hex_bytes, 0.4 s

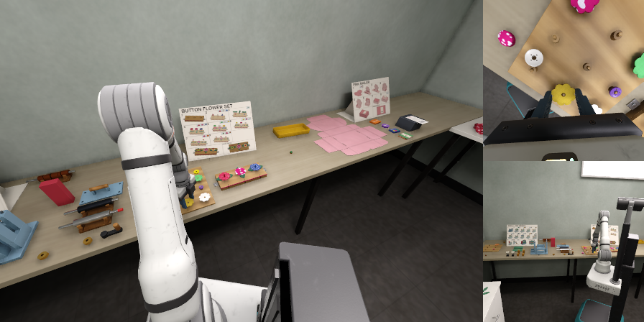R -238 652 518, 0 100 0, 37 0 93, 45. Base. Head -82 39. Camera 684, 0 63 78, 100 0 0

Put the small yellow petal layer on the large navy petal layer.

801801754800800800A1B800800800800800
